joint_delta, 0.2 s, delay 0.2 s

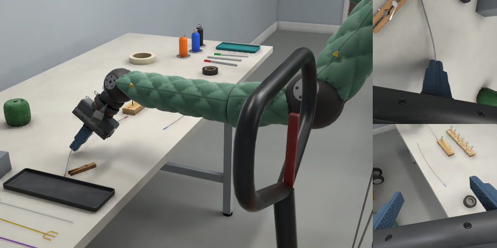R joints 1 34 6 129 73 -79 136, 617 -278 336, 43 69 -59, 90 -40 19, 110. L joints 31 31 -32 70 10 -59 -63, 951 455 28, 56 29 -77, 82 -5 58, 0. Torso joints 895. Camera 270 1426 612, 32 -85 -42, -94 -35 -2

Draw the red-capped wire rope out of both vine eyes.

L501499500500499499501500
